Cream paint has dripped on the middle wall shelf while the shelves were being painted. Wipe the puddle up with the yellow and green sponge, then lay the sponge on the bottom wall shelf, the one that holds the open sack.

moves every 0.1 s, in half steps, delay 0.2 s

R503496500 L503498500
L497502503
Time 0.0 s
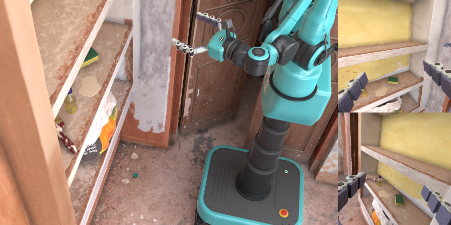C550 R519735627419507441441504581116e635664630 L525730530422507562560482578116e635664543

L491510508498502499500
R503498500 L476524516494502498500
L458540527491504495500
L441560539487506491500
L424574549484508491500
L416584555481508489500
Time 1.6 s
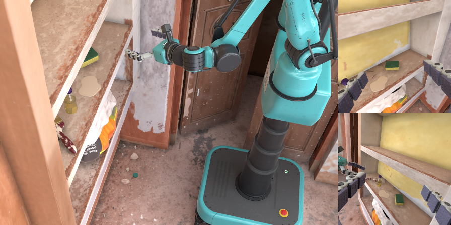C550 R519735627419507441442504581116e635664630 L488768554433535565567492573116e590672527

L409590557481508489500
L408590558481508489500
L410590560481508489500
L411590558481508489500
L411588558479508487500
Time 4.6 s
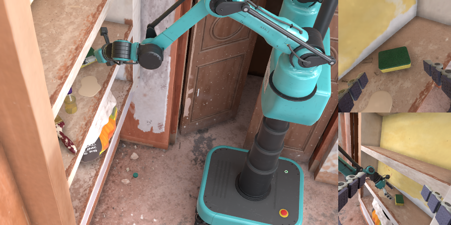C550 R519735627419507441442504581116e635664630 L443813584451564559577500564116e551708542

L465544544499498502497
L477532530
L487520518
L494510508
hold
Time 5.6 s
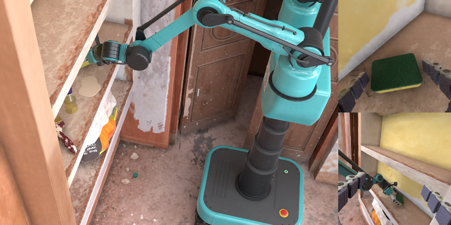C550 R519735628419507441441504581116e635664630 L433825595450564558576500565113e545723548

hold
hold
hold
hold
hold
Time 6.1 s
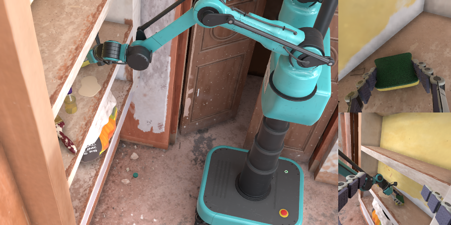C550 R519735627419507441441504581116e635664630 L433825595450564558576500565076e545723548

L501494498
L502488494
L505476485500498500500
L508468472500494500500
L513464451500486500500
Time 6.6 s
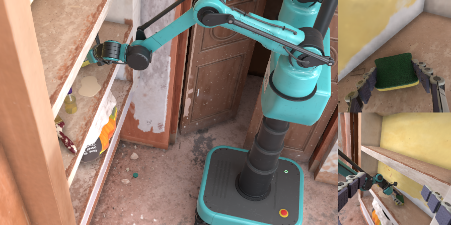C550 R519735628419507441441504581116e635664630 L433824595450564558576500565076e545723548

L520466430500478500500
L526472411500470500500
L527480400500464500500
L526488399500462500500
L525492409500464500500
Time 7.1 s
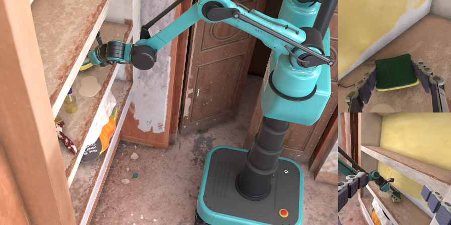C550 R519735628419507441441504581116e635664630 L435819586445564553569500572075e548714544

L520494427500472500500
L516494448500480500500
L510496469500488500500
hold
hold
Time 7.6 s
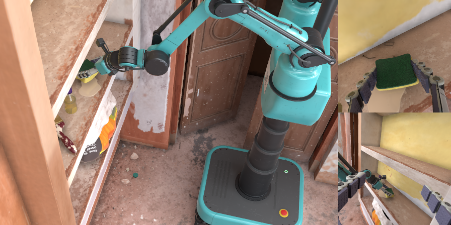C550 R519735627419507441441504581116e635664630 L439818569435564540552500585075e551708540

hold
hold
L502500501
L502506501
L499514502
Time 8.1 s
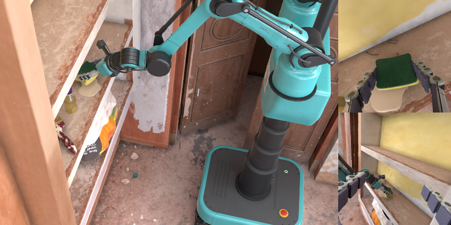C550 R518735627419507441441504581116e635664630 L439818567434564538550500587075e552707540

L500522500
L500524500
L503522500
L503516500
L503512500
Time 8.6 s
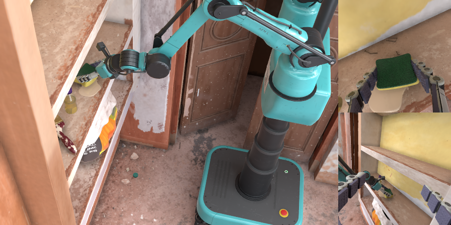C550 R519735627419507441441504581116e635664630 L439821567434564538550500587075e550710540

L501510498
L501508496
L502506491
L502504486
L503502481
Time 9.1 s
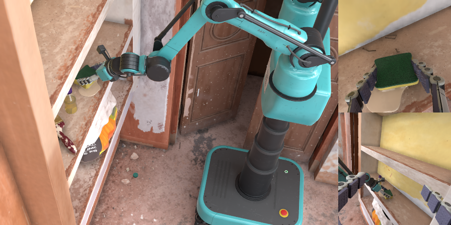C550 R519735628419507441441504581116e635664630 L439824567433564538550500587076e549712540

L502500476
L504500474
L502500473
L502500476
L502500476
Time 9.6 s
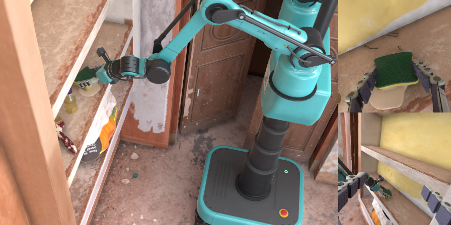C550 R519735628419507441441504581116e635664630 L439825564434564539550500587076e549713538

L502498476
L501498474
L501498474
L502500476
L502500476
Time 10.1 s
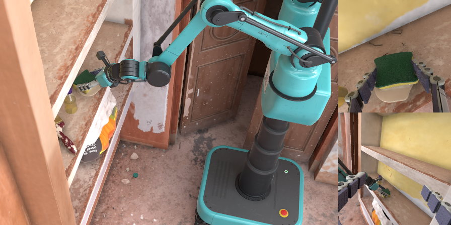C550 R519735628419507441441504581116e635664630 L439825560434564539550499587076e549713536

L502500476
L502498476
L501498474
L501498474
L502498476
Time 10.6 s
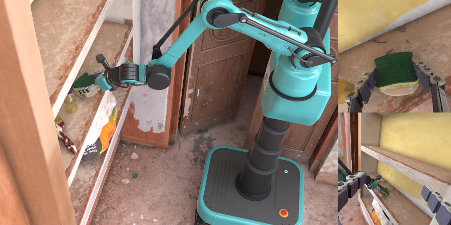C550 R519735628419507441441504581116e635664630 L439825556434564539550499587076e549713534

L503492479
L503484481
L503472487
L505464494
L514462502
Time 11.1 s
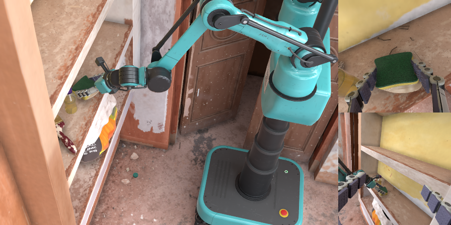C550 R519735627419507441441504581116e635664630 L439824552434564539550500587075e549712531

L523468509
L531484513
L532502514
L523516509
L513524506
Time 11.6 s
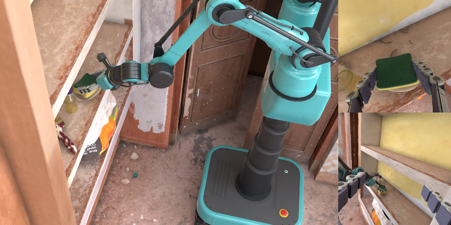C550 R519735627419507441441504581116e635664630 L442819552434564538550500587075e552707532

L506522502
L504518501
L504514501
L504510501
L505508504
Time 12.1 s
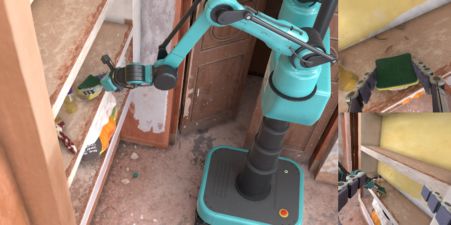C550 R518735627419507441441504581116e635664630 L445823553433564538550500587075e551709532

L506506508
L508504512
L511502518
L513500519
L515500523
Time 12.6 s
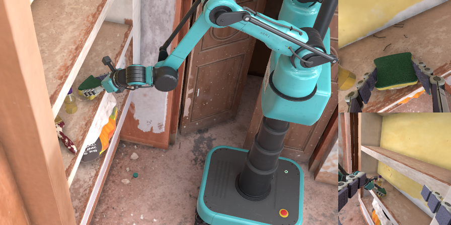C550 R519735627419507441441504581116e635664630 L445825554433564538550500587076e550710533

L515498523
L515498523
L513498522
L513498519
L511498518
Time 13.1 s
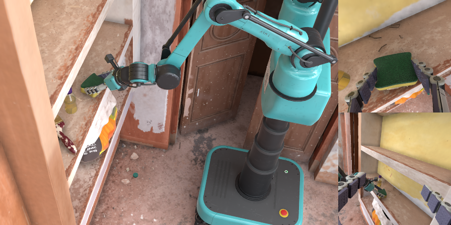C550 R519735627419507441441504581116e635664630 L447825557433564538550500587076e550709534

L510498513
hold
hold
hold
hold
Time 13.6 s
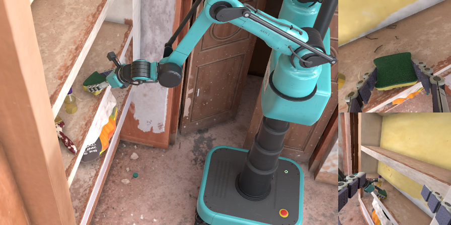C550 R519735627419507441441504581116e635664630 L449825559433564538550500587076e551709536

L503494503
L506488502
L508476499
L512466492
L522460471500496500500
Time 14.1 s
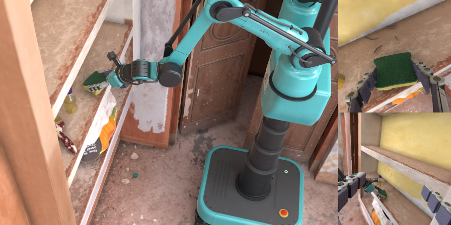C550 R519735627419507441441504581116e635664630 L449824560433564538550500587076e551708536

L531462448500492500500
L544472417500488500500
L554482394500486500500
L560490377500484500500
L562496369500484500500
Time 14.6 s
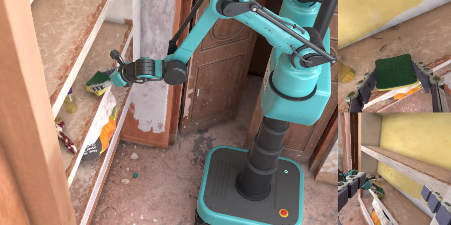C550 R519735628419507441441504581116e635664630 L453819553432564536547500588075e555702533

L554504365500482500500
L543512363500482500500
L523522362500482500500
L506532360500484500500
L492540359498484499500
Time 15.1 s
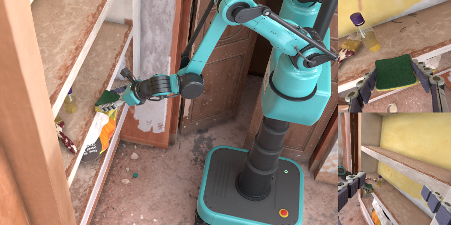C550 R519735627419507441441504581116e635664630 L464819528429564529537500593075e559699521

L485546361498484499500
L481544371498484499500
L484538386500486500500
L487528413500488500500
L492518438
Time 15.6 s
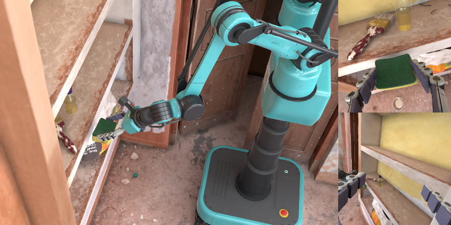C550 R518735627419507441441504581116e635664630 L462827501426564521527499596075e557708507

L496508465
hold
hold
hold
L503496503499498502500
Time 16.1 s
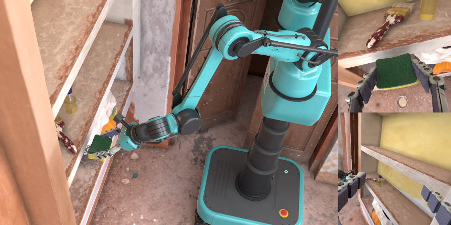C550 R518735627419507441441504581116e635664630 L460831488425564518522499598075e557713502

hold
L503496503
hold
hold
hold
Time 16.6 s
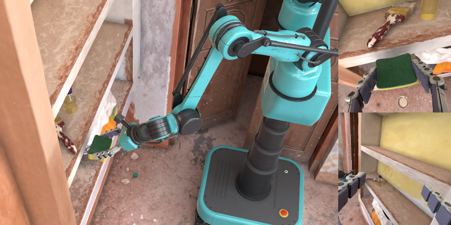C550 R518735627419507441441504581116e635664630 L460831488425564517521500598075e557713502

hold
L502496504
hold
hold
L504490517
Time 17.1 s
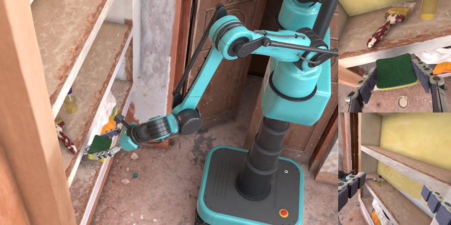C550 R518735627419507441441504581116e635664630 L460831488425564516521500598075e557713502

L507484535
L511472570
L515462602
L520452627
L520448640
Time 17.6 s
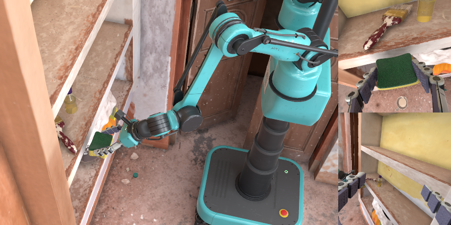C550 R518735627419507441441504581116e635664630 L460830492425564516521500598075e557711504

L521446644
L519448645
L508452638500500500500
L493460628
L462474609
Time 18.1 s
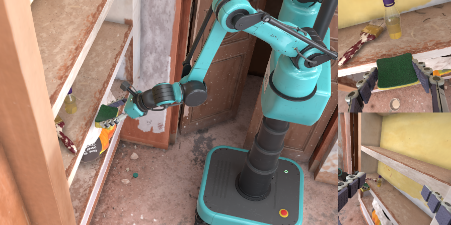C550 R518735627419507441441504581116e635664630 L464821518425564516521500598075e558701520

L433486588
L408496571
L398502561
L401506552
L411512545
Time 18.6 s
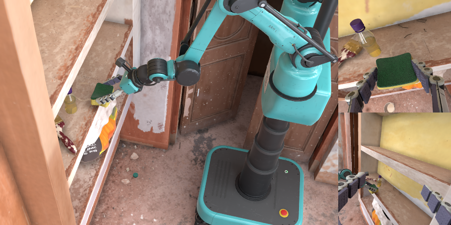C550 R519735628419507441442504581116e635664630 L456817539425565516521500598075e558698533

L433518529
L454524516
L473524504
L487522500
L496518499
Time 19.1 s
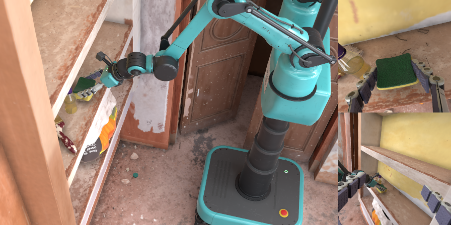C550 R518735628419507441442504581116e635664630 L439820548425565516521500598075e552706537

L500514500
L503510500
L506508500
L511506499
L517504499
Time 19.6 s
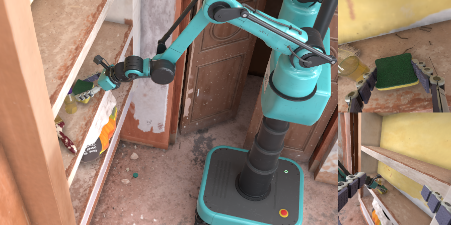C550 R519735627419507441441504581116e635664630 L437824548425564516521500598076e550710537

L521502497
L524500497
L525500498
L525498498
L520498498
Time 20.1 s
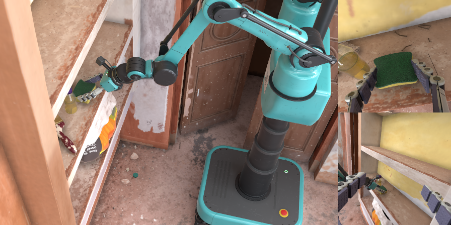C550 R519735627419507441441504581116e635664630 L440825548425564516521500598076e550710537

L515498497
hold
hold
hold
hold
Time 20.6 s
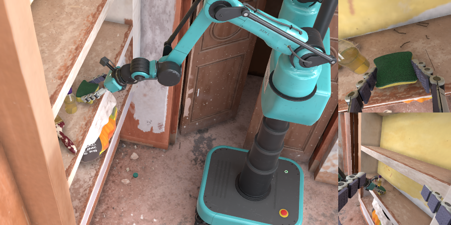C550 R519735627419507441441504581116e635664630 L443825547425564516521500598076e551709537

hold
L506494500
L506486500
L510476498
L516466493
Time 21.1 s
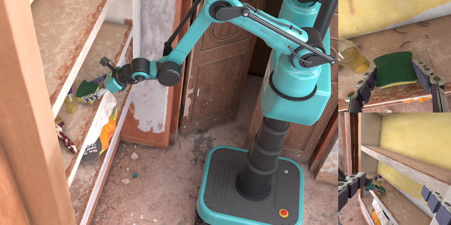C550 R519735627419507441441504581116e635664630 L443825547425564516521500598076e551709537

L534462484
L555462473
L580470458
L599480445
L602494429
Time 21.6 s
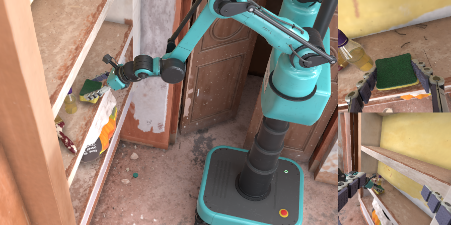C550 R518735627419507441441504581116e635664630 L447820545425564516521500598075e554703536

L591504418
L563514401
L537522389
L509530376
L492536367
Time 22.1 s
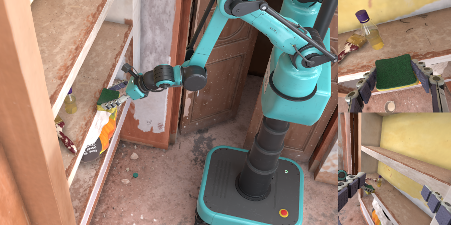C550 R519735628419507441441504581116e635664630 L464819532425564516521500598075e558698528

L483538362
L481538363
L480534373
L483530388
L487522413
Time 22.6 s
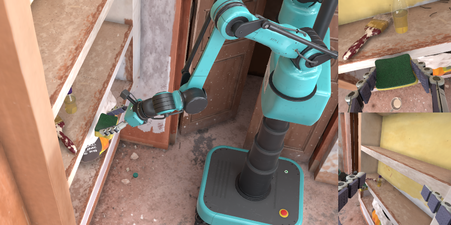C550 R518735627419507441441504581116e635664630 L463826506425564517521500598075e557706512

L492514438
L496506465
hold
L501496496
hold
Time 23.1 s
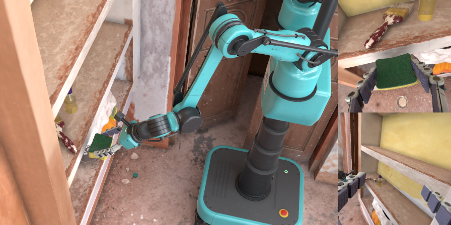C550 R518735627419507441441504581116e635664630 L460831489425564517521500598075e557713502

hold
hold
R504500501 L502500501
R503508503e496512502 L503508503e497516500
R503520503e496524502 L503518503e497526500
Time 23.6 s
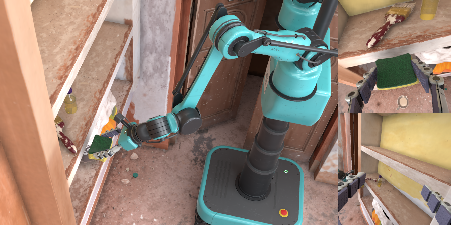C550 R518735627419507441441504581116e635664630 L460831488425564516521500598075e557713502

R503532503e496538502 L503530503e500538500
R503542503e497548500 L502540501e500548500
R504552501e495554503 L502552501e498558499
R504562501e485558508 L502562501e494568498
R503566503e482560509 L502564501e494570498
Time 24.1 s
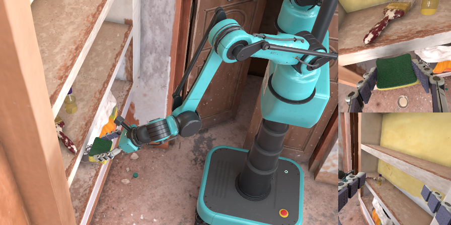C550 R518740627419507441441504581116e635669630 L460836489425564516521500598075e557718502

R503562503e486560507 L502560501e496566499
R503558503e492560503 L503556503e498562499
R503554503e496558502 L504552501500502500500e500560500
R504554501e495558503 L504552501e498560499
R503556503e495558503 L503554500e498562499
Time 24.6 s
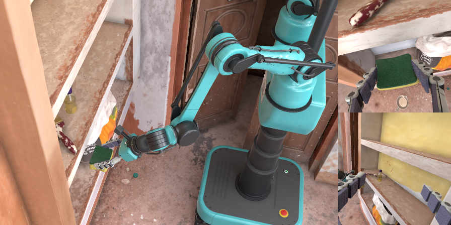C550 R518753627419507441441504581116e633680631 L460849489425564516521500598075e556730502

R503554503e495558503 L502554501e499560502
R503554503e496558502 L502552501e499558502
R503554503e496558502 L503552503e499558502
R504554501e496558502 L503552503e499558502
R503552503e496558502 L503550503e499558502
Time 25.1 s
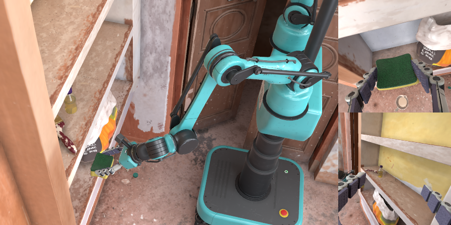C550 R518764627419507441441504581116e633691631 L460860488425564517522500598075e556741501

R503554503e496560502 L502552501e499560502
R503556503e496562502 L502556501e499562502
R503556503e497560500 L502554501e499562502
R503556503e496560502 L502554501e499562502
R503556503e496560502 L502554501e499560502
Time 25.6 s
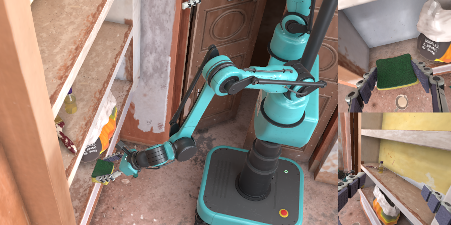C550 R519775627419507441441504581116e633703631 L460871489425564517522500598075e556753502

R503556503e495558503 L502554501e499560502
R504552501e496556502 L502550501e499558502
R503552500e497558500 L504552501e499558502
R503554500e497560500 L504554501e499560502
R503556503e495560503 L504556501e499562502
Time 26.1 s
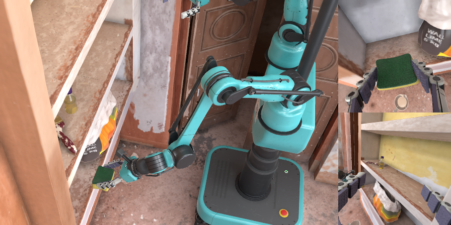C550 R519787627419507441441504581116e633714631 L460882489425564517522500598075e556764502

R503554503e496560502 L502554501e499560502
R503554503e496558502 L502552501e499560502
R503554503e497558500 L502550501e499558502
R503550503e500558500 L502546501e500554503
R503542503e507556495 L502540501e503548503
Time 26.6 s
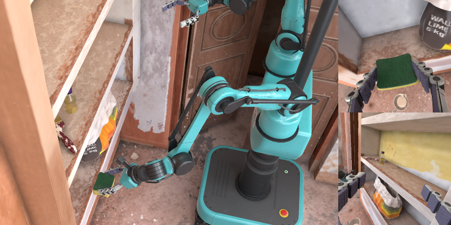C550 R519798627419507441441504581116e634725631 L460894489425564517522500598075e556775502

R503530503e507544495 L502530501e502538504
R504518501e504528498 L502518501
R504508501
hold
hold
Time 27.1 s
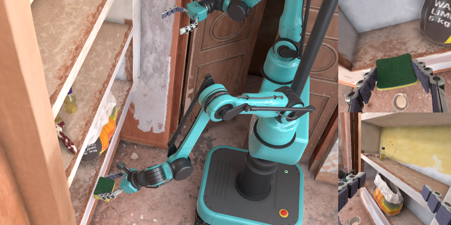C550 R519806627419507441441504581116e635735630 L460902489425564517522500598075e557784502

hold
hold
hold
L492500503
L476504506
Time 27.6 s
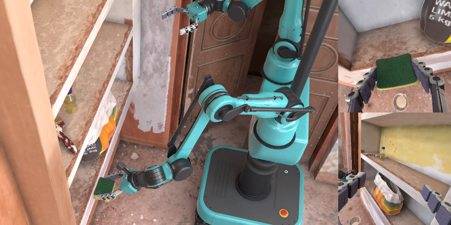C550 R519806627419507441441504581116e635735630 L460902489425564517522500598075e557784502

L450512513
R502498501 L423518519
L400526522
L386532526
L393536524
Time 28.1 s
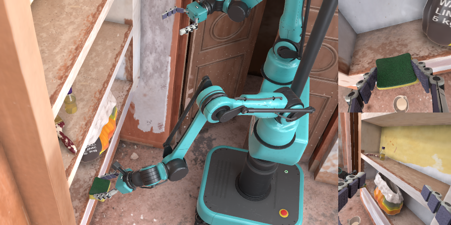C550 R519806627419507441442504581116e635735630 L454904490425564517522500598075e554788503

L408536522
L435532515
L458528512
L475522508
L488516505
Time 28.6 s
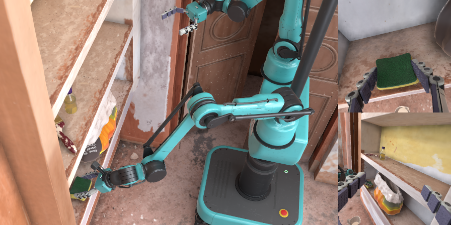C550 R519807627419507441441504581116e635735630 L434912494426565517522500598075e548801507

L493508502
hold
hold
hold
L502496501
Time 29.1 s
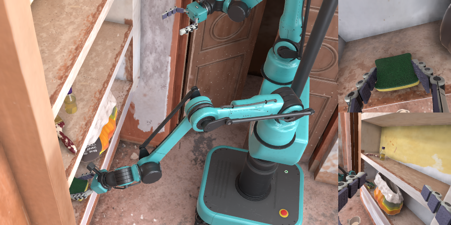C550 R519806627419507441441504581116e635735630 L431915495425564517522500598076e546806508

hold
hold
hold
L502498501500500500535
hold
